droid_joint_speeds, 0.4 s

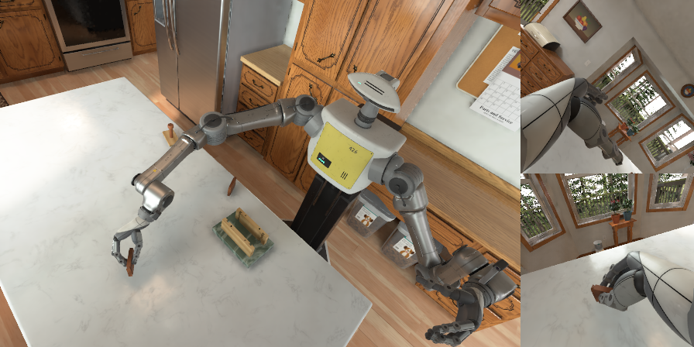R joints 71 43 -77 43 -92 25 -116, 907 -228 1024, 33 58 -74, 84 -54 -5, 7, tips 17 41 134, 26 64 134, 7 65 133, -11 80 132. L joints 4 47 47 135 77 -63 87, 502 457 1361, 56 -83 -4, -83 -55 -6, 104, tips 9 10 133, 25 -112 135, 7 -113 135, -11 -113 131. Torso joints 810. Base. Camera 1009 246 1959, -57 -38 -73, -69 70 18

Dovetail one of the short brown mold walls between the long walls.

[0.17, 0.13, -0.02, 0.17, -0.04, 0.17, 0.14, 1.00, 0.000, 0.000, 0.000, 0.000, 0.000, 0.000, 0.000, 0.000, 0.000, 0.000, 0.000, 0.000, 0.00, 0.00, 0.00, 0.00, 0.00, 0.00, 0.00, 0.00, 0.000, 0.000, 0.000, 0.000, 0.000, 0.000, 0.000, 0.000, 0.000, 0.000, 0.000, 0.000, 0.000, 0.000, 0.000, 0.000]
